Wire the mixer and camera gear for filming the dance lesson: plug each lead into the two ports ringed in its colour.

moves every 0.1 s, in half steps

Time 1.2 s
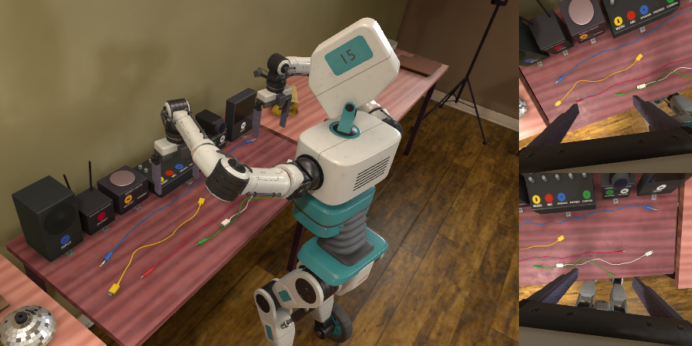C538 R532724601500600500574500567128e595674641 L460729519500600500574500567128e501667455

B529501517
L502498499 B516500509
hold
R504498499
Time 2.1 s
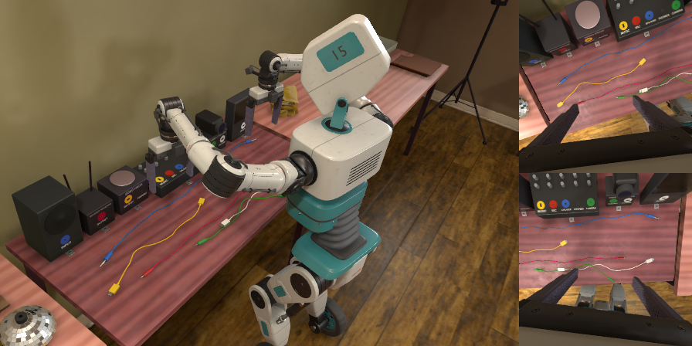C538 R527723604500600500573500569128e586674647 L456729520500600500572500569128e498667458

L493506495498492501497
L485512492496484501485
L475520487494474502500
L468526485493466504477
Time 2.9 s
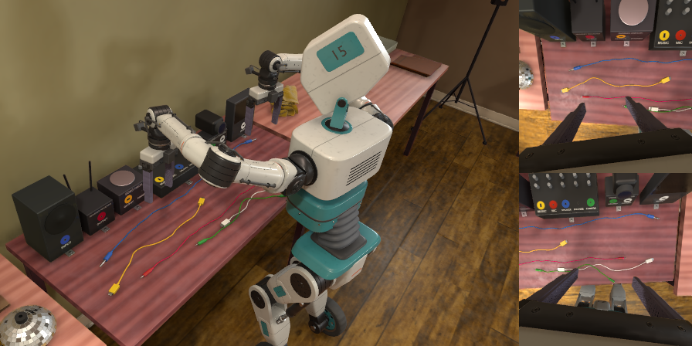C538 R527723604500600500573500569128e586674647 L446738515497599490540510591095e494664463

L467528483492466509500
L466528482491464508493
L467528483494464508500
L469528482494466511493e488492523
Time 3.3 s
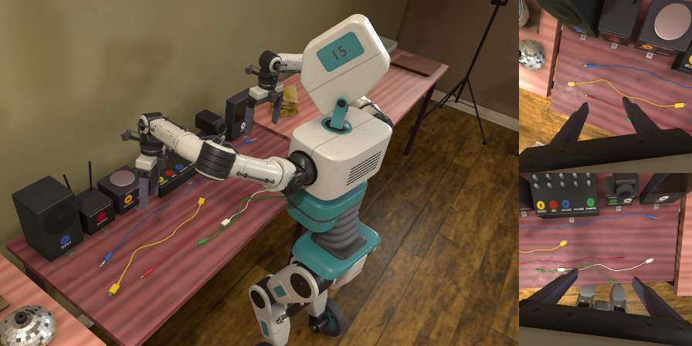C538 R527723604500600500573500569128e586674647 L439744511495598483513518597081e491663468

L469528482494466511500e488490526
L468530485494464511493
L467530483494464511500
L467530483495466512493
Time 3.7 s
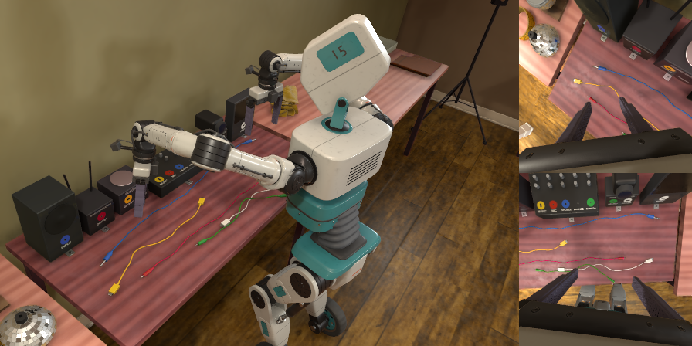C538 R527723604500600500573500569128e586674647 L432751507493597476485523596067e488662474

L467530483493466514500
L470530484493466514494
L470530484495468515500
L468530485495468515492
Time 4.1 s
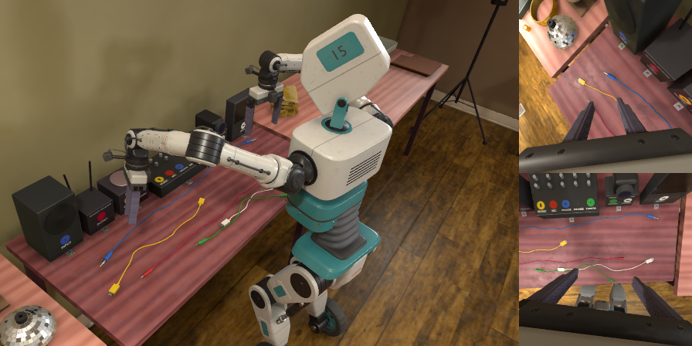C538 R527723604500600500573500569128e586674647 L425757503490594469458525588054e484663480

L468530485495466515500
L470532484495466515493
L471532485496468517500
L471532485496468517492
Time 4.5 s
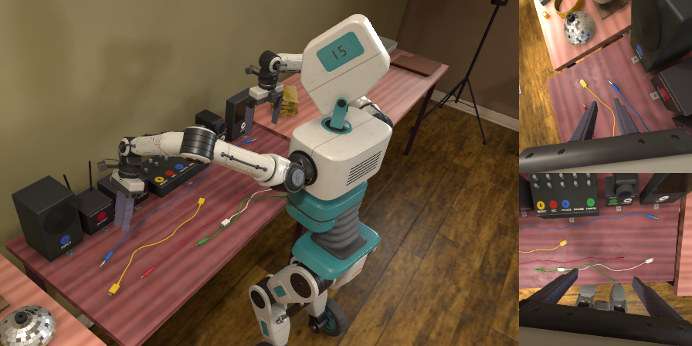C538 R527723604500600500573500569128e586674647 L418764500488592462435522573039e479666486

L471532485494468518500
L471534485496468520500
L473534487496468520500e483518536
L475536487496470520500e483520538
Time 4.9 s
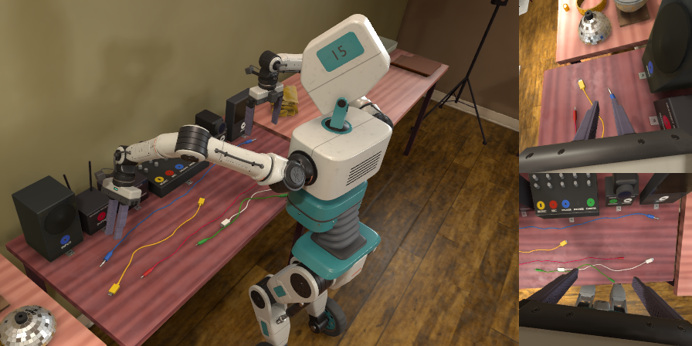C538 R527723604500600500573500569128e586674647 L412772497486588455416513553031e475671494

L477538488497470521500e483522536
L481538490499472520500
L486532493497478515500
L493526495498484510500
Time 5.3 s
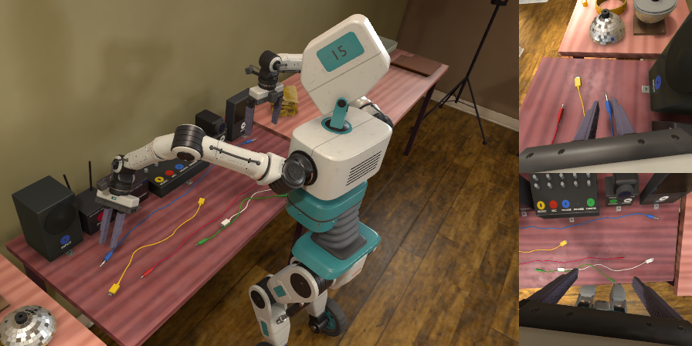C538 R527723604500600500573500569128e586674647 L408780495484585450406502534031e471676501

L497514500500492506500
hold
hold
hold
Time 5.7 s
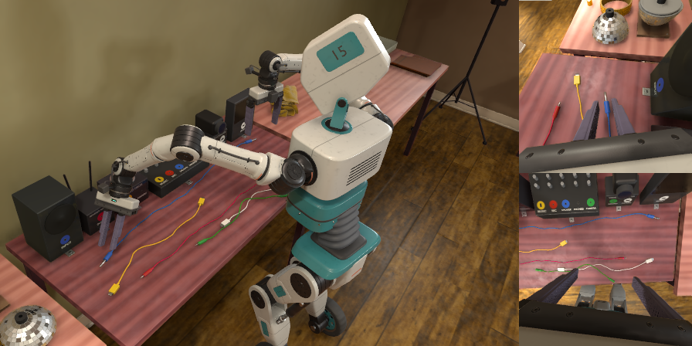C538 R527723604500600500573500569128e586674647 L407782495484585449405500531031e471677503

hold
L500516500
L500532500500498500500
L499544498500496500500
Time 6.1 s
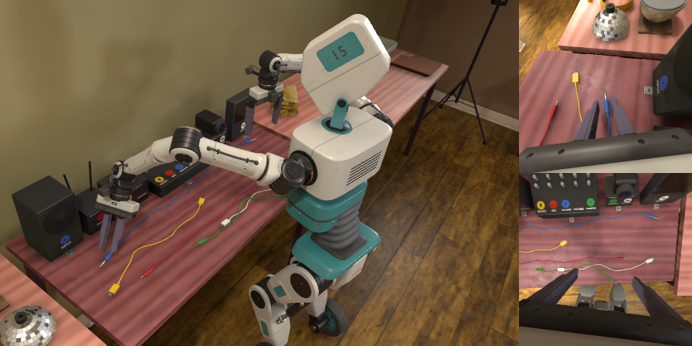C538 R527723604500600500573500569128e586674647 L407786494484585449404500529031e470679504

L498546501
L500534500
L500520500
hold
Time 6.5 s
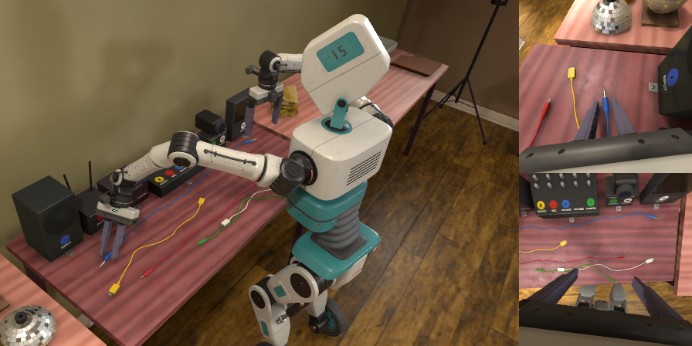C538 R527723604500600500573500569128e586674647 L407792494485585449404500529031e468685506

hold
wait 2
L500500500500500500470
hold
hold
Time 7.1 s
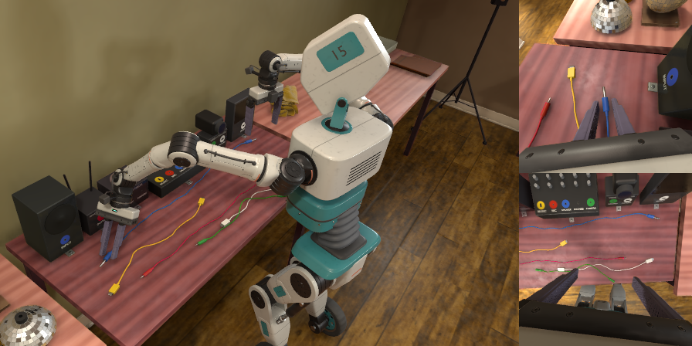C538 R527723604500600500573500569128e586674647 L407793495485585449404500529029e468685506

hold
hold
hold
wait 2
L500488500
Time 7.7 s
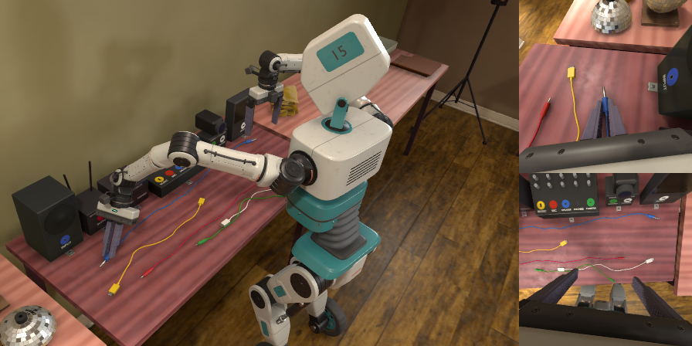C538 R527723604500600500573500569128e586674647 L407792495485585449404500529013e468685506

L500474500502504499500
L499468498505514493500
L497470497508524491500
L496478495508528491500
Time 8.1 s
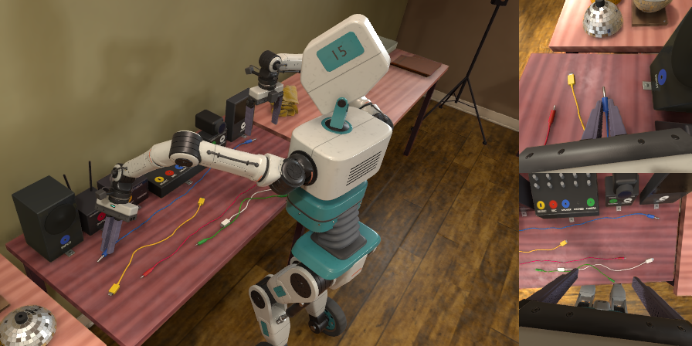C538 R527723604500600500572500569128e586674647 L407786494482588455409503541013e470680500

L495484497508532491500
L492488494508534491500e513488457
L491488492508534491500e515492456
L489490494509534492500e515498453
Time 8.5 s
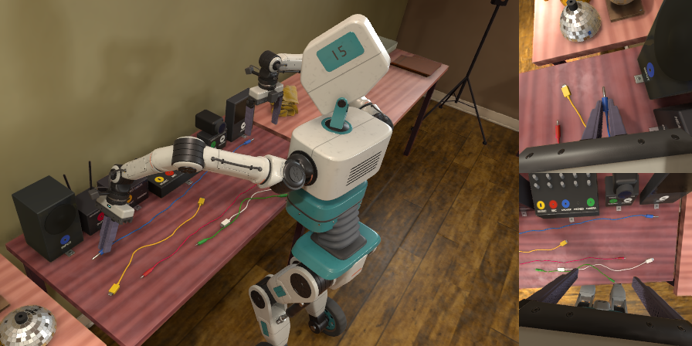C538 R527723604500600500573500569128e586674647 L405783493478591466423506563013e473677490

L488492492508536493500
L486494493507536496500
L488494492506536498500
L486494493506536498500
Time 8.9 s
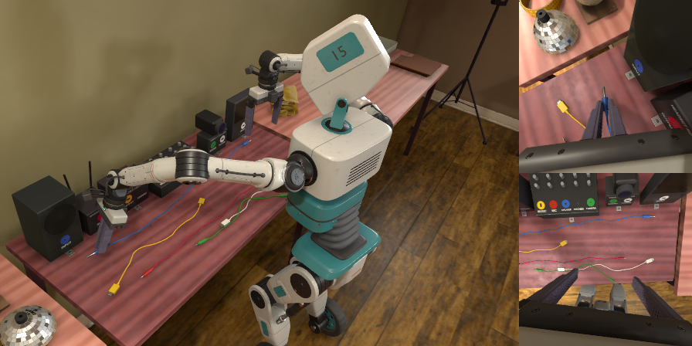C538 R527723604500600500573500569128e586674647 L402782491473594478444504582013e476678479

L485494492506536498500
L485496492504536499500
L485498492506536500500
L485496492504536502500
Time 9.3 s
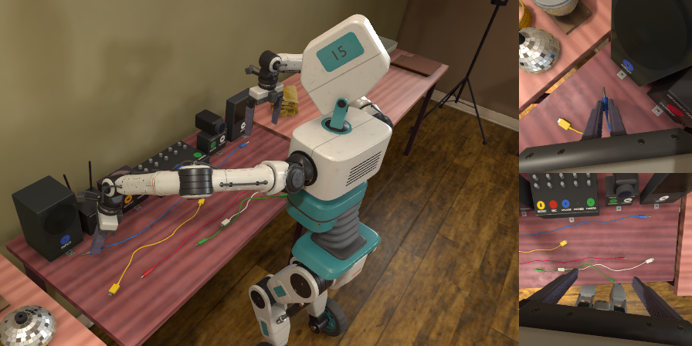C538 R527723604500600500573500569128e586674647 L399781490470595490468500595013e480683469

L485496495504536505500e514516470
L485498495504536505500e512518474
L483498493504536505500e512518477
L485500495502536506500
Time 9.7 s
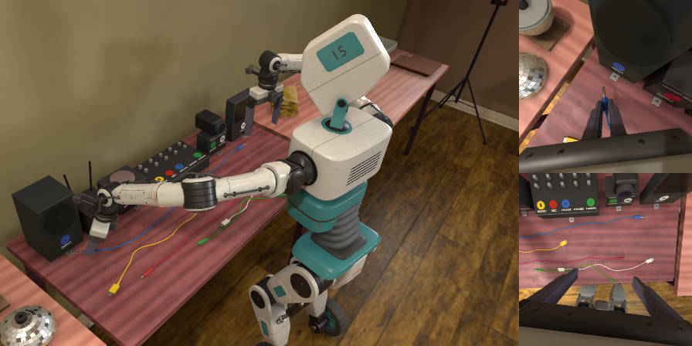C538 R527723604500600500573500569128e586674647 L395780488465594502495496600013e483687463

L483498496502536509500
L483498496502536509500
L485498497502534509500
L485500497501534510500
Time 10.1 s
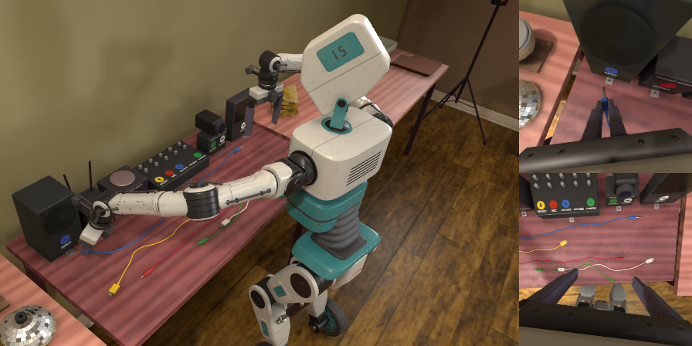C538 R527723604500600500573500569128e586674647 L392780488461591514522495597013e485691459

L483500499502536511500
L484500500500536513500
L483498502499534514500
L484500506500530513500
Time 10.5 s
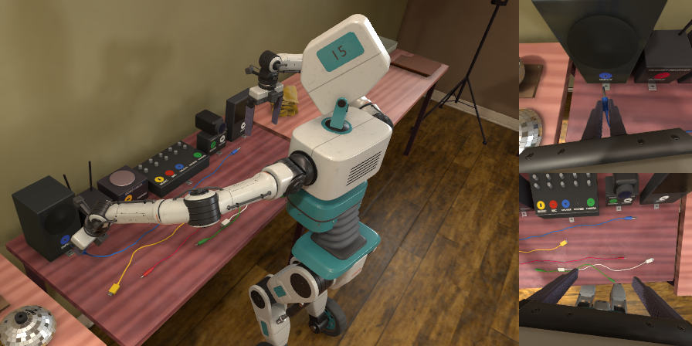C538 R527723604500600500573500569128e586674647 L388780488458587525547498588013e486694457

L484500509500528513500
L484500509499518508500
L488500508498508504500
L493500504
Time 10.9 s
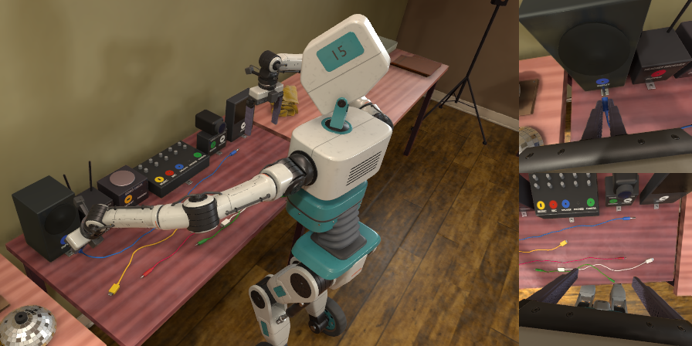C538 R527723604500600500573500569128e586674647 L385780490456585530557500582013e485699457

hold
hold
hold
hold
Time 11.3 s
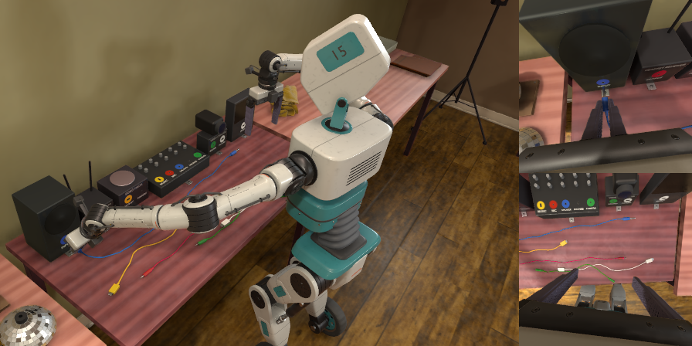C538 R527723604500600500573500569128e586674647 L385780490456585530557501582013e485700458

hold
hold
L498500501502502499500
L494500505
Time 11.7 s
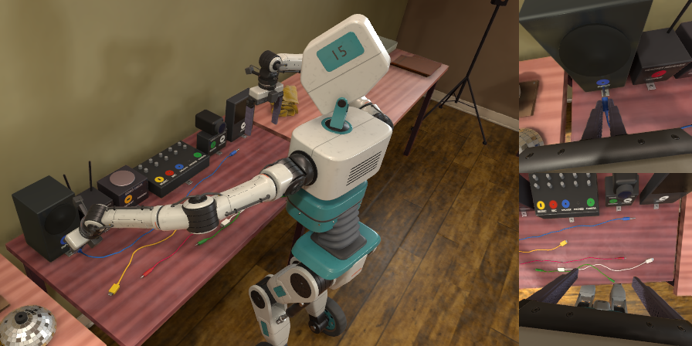C538 R527723604500600500573500569128e586674647 L385780490457585530557500582013e485700458

L491500508500500500500
L491500508
L492500507
L491500508
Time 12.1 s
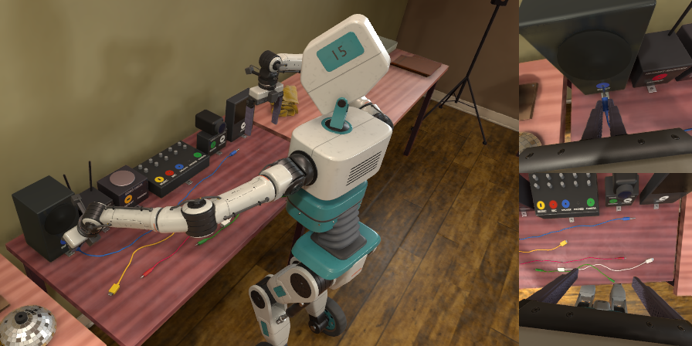C538 R527723604500600500573500569128e586674647 L383780492457585530558500582013e484704459

L490498506
L490500506
L491500505
L491500505
